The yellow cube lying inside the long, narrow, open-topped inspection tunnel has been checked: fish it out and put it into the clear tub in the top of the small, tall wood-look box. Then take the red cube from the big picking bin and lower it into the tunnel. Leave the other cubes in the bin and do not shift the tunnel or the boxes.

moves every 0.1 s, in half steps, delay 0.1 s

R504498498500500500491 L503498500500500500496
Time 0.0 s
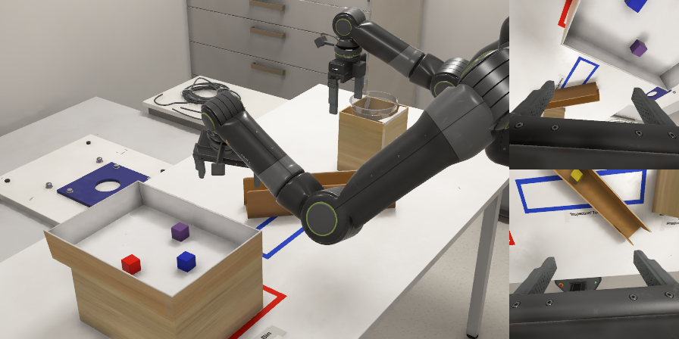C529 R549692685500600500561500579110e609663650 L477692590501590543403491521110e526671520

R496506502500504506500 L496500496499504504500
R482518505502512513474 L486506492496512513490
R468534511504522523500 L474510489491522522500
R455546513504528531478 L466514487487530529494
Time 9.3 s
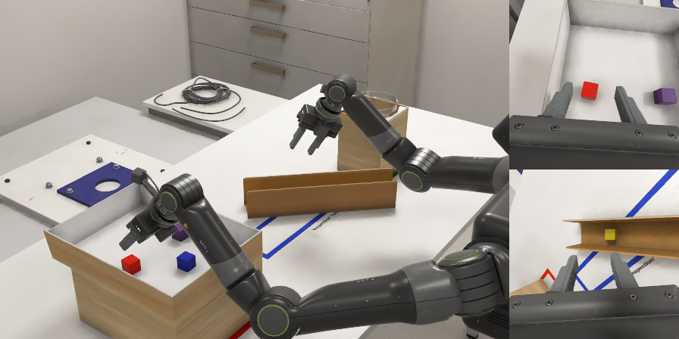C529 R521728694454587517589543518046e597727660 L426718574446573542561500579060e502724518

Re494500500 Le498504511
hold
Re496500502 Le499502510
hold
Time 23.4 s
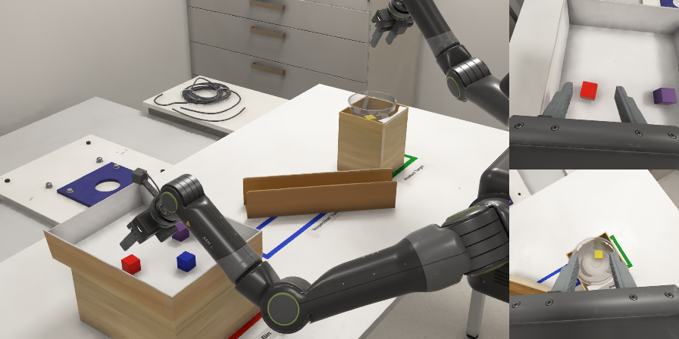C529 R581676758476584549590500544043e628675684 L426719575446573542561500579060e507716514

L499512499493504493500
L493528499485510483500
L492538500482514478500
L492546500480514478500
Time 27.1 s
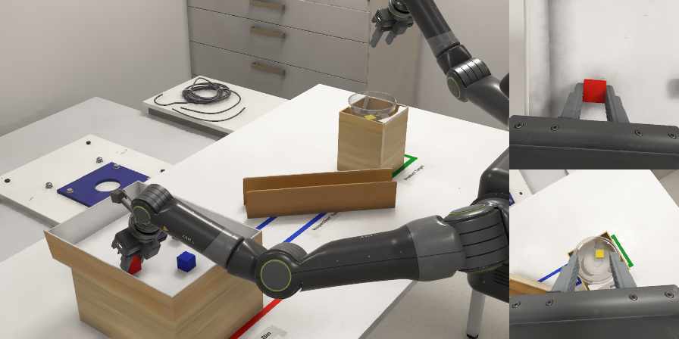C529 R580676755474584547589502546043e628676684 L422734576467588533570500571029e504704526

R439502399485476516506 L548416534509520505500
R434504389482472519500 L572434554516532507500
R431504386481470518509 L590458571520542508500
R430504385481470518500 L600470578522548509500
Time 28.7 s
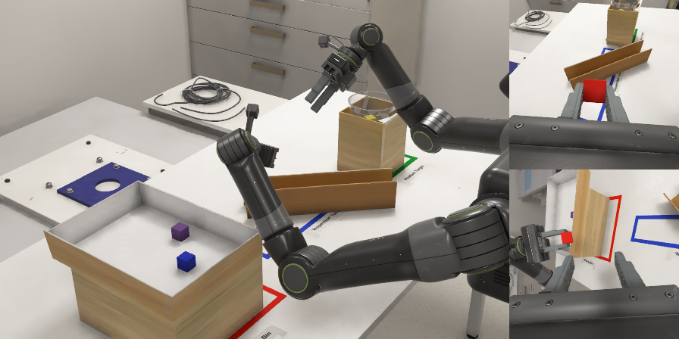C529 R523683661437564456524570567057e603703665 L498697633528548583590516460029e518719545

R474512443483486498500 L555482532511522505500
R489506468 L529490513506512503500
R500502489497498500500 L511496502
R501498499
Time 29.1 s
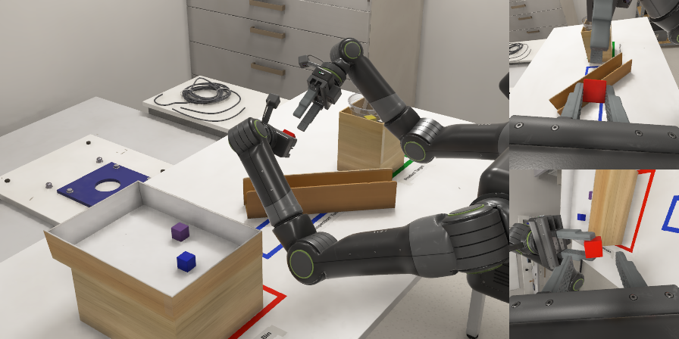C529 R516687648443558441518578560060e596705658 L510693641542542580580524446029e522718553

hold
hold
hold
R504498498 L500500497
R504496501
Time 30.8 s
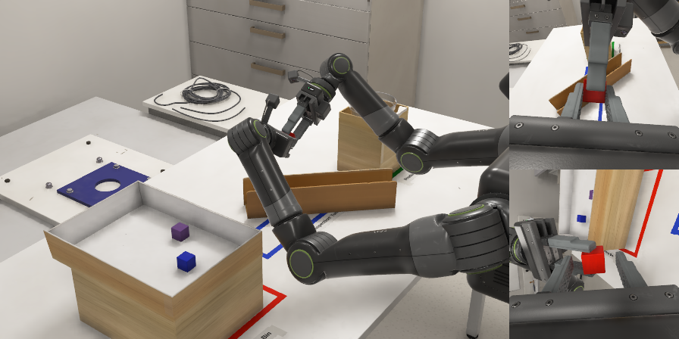C529 R509694641443557440517579559060e593709652 L510693641542542580581524446029e521717553

hold
R504498498500500500462
hold
hold
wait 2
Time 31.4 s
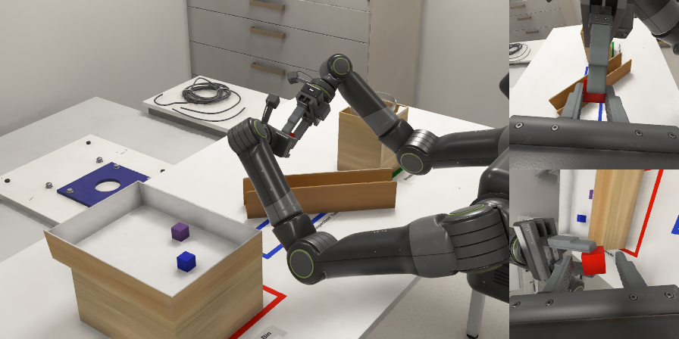C529 R509694641443557440517579559053e593709652 L510693641542542580581524446029e521717553

hold
hold
hold
hold
R501498499500500500490
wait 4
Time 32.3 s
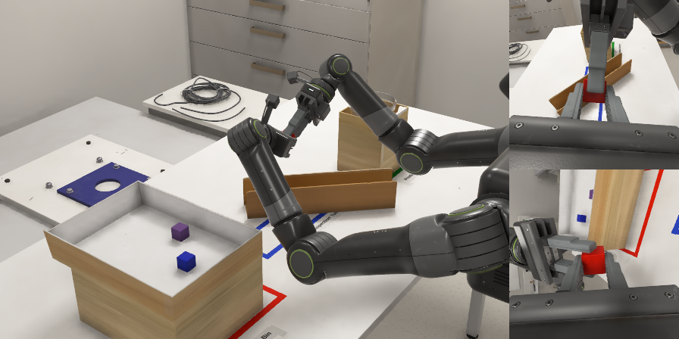C529 R509694641443557440517579559029e593709652 L510693641542542580581524446029e521717553

hold
L504498498500500500526
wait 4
L501500499
hold
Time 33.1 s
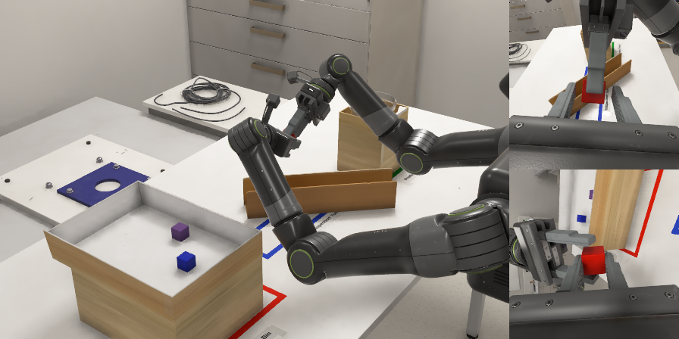C529 R509694641443557440517579559029e593709652 L510693641542542580581524446055e522717553

hold
R512492508 L497492489
R526478525 L488484472
R540488548504510493500 L475482460496492499500
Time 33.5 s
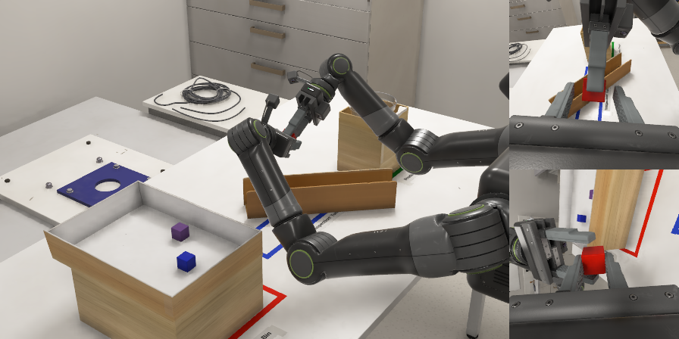C529 R510693641443557440517579559029e593709652 L509693641542542580581523446055e521717553

R546522574511526483500 L459490456489476495500
R548554586515538475500 L449500461486464492500
R547570591515542473500 L445506465483460489500
R545576586515542470500 L445508468481458491500
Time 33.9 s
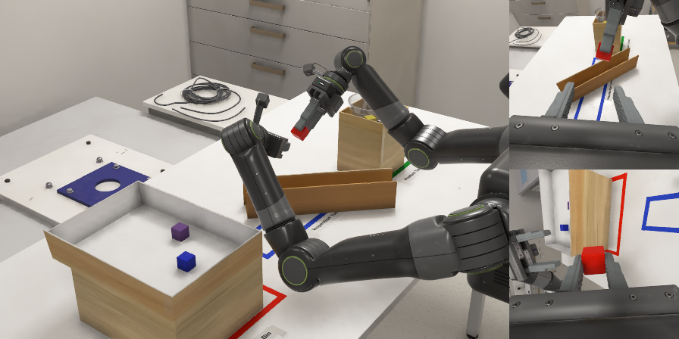C529 R519698656441567455536572559029e600711659 L501691632530547583589517458055e516717545

R544580585516542471500 L447510466481456491500
R545582581516544471500 L448510465481458491500
R546582579516544471500 L449508466481460491500
R546582579516542471500 L458506472486466492500
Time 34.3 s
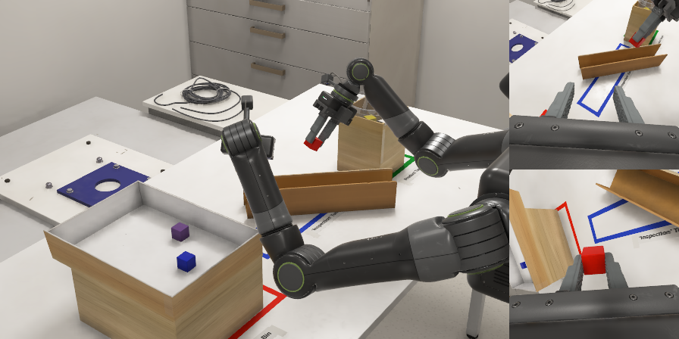C529 R529716676447583482568554549029e607718661 L488694625507557582599505487055e514716540

R545582578516542471500 L470504477489476495500
R546584576516542471500 L481502485493484496500
R545586572515540470500
R537588560508532471500
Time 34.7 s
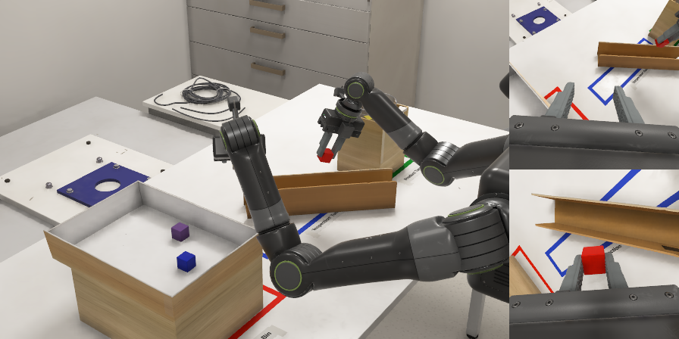C529 R539734693465594507591531528029e611723660 L481695620495564577600500507055e512715539

R524590536499520475500
R512590517491510475500
R503588503485504478500
R500578497484500482500
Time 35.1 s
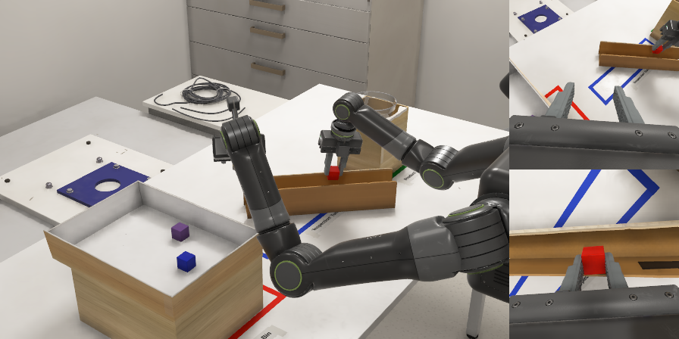C529 R544755703488599510599511511029e609724658 L481695620494564576600500508055e512715539

R500570497487498485500
R500556497491498489500
R501542496
R501522496
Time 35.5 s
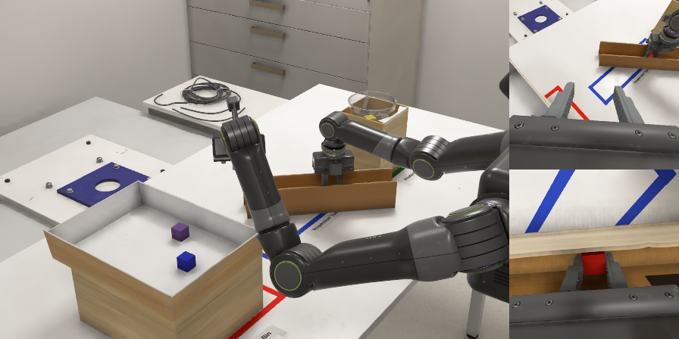C529 R544771704500600500599500511029e602716658 L481695620494564576600500508055e512715539

R504506496
R504498496
hold
hold
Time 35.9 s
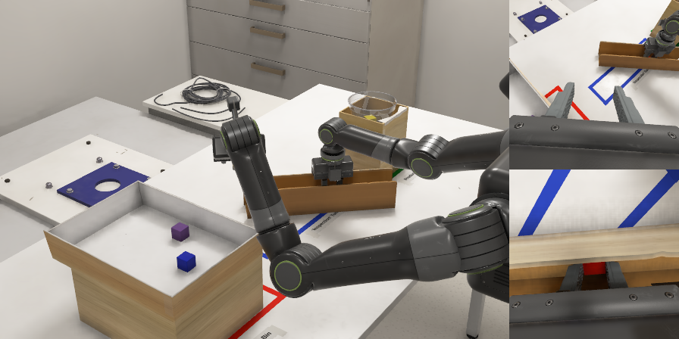C529 R544775703500600500599500511029e601716657 L481695620494564576600500508055e512715539

hold
hold
R505496494
hold
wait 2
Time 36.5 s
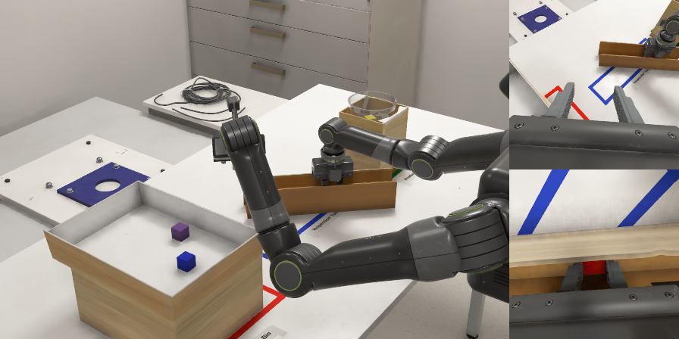C529 R544774703500600500599500511029e602717657 L481695620494564576600500508055e512715539

R503496497500502500521
hold
hold
hold
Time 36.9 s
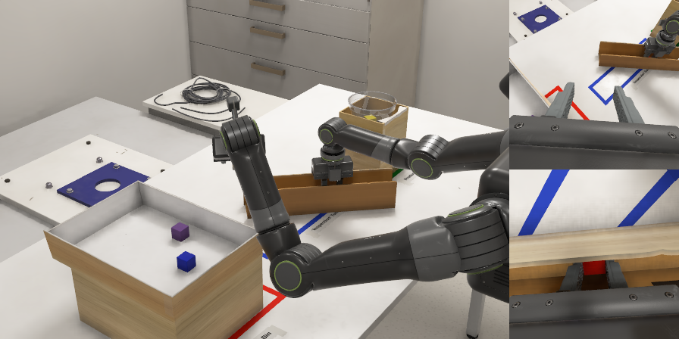C529 R544774703500600500599500510035e601716657 L481695620494564576600500508055e512715539

hold
hold
R504484496500500503500
R507458496502500504500
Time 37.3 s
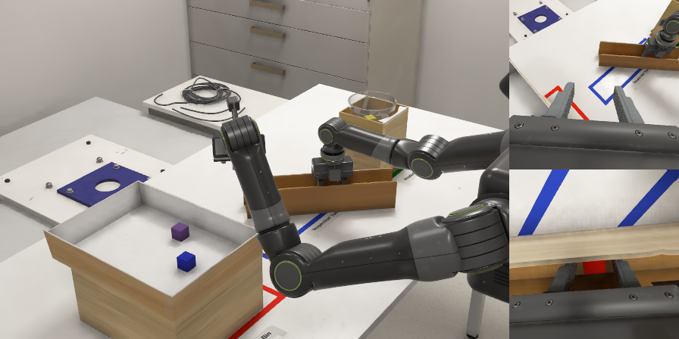C529 R544774703500600500599500510050e601716657 L481695620494564576600500508055e512715539

R507430496507500507500
R503408497515500514500
R503400497520500522500
R504400498528500532500
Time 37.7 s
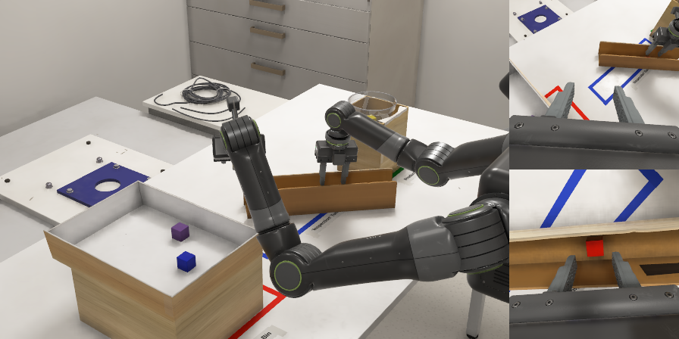C529 R544757703491599508599508511050e606722658 L481695620494564576600500508055e512715539

R504410498532500536500
R504422498534500537500
R501434499531500534500
R501450499523500528500
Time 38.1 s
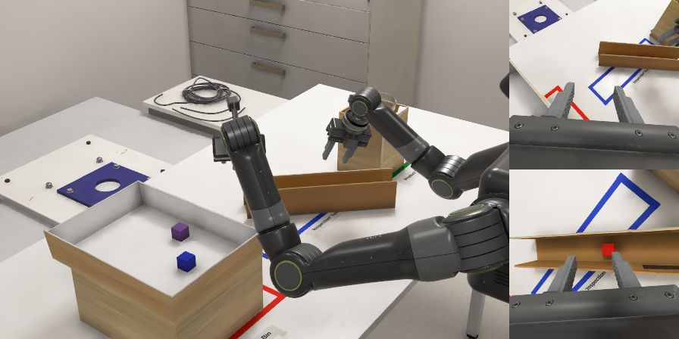C529 R545739702466589531594531516050e616731657 L481695620494564576600500508055e512715539

R501468499516500518500
R501486499
hold
hold
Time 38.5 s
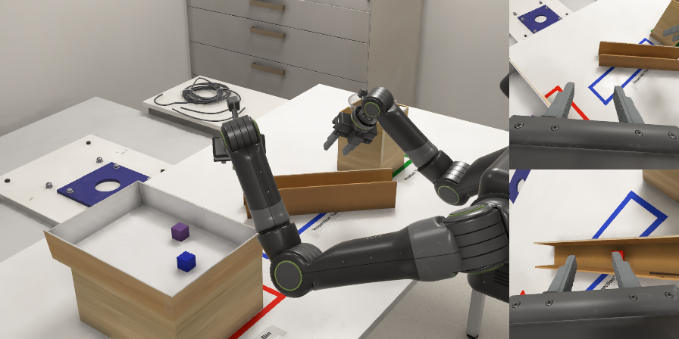C529 R545733702457581540590539519050e620735656 L481695620494564576600500508055e512715539

hold
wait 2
R500498500
hold
hold
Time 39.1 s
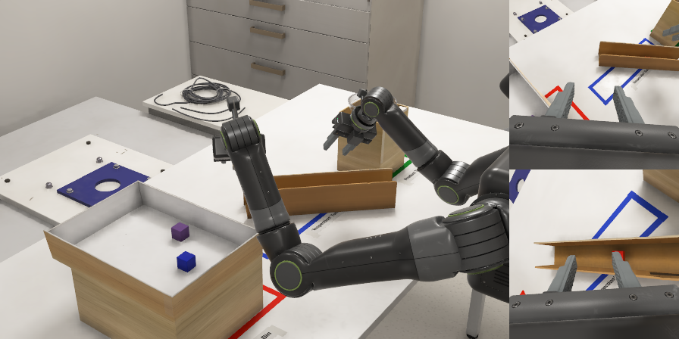C529 R545733703457581539590539519050e620735656 L481695620494564576600500508055e512715539

hold
hold
hold
hold
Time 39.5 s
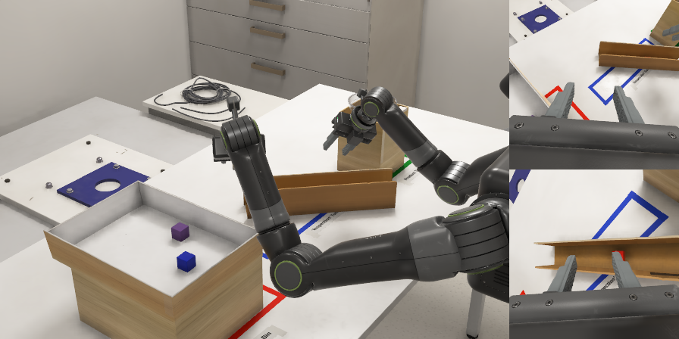C529 R545733703457581539590539519050e620735656 L481695620494564576600500508055e512715539

hold
hold
hold
hold
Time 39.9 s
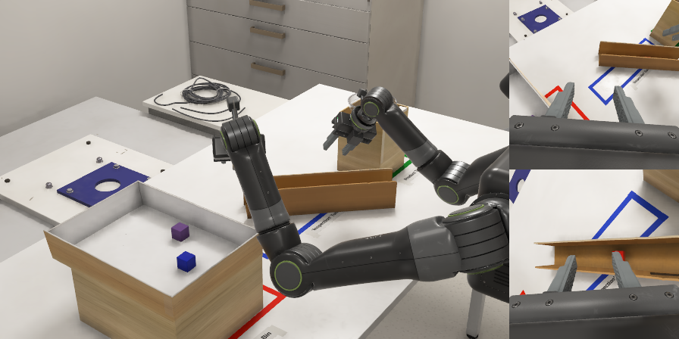C529 R545733703457581539590539519050e620735656 L481695620494564576600500508055e512715539

done
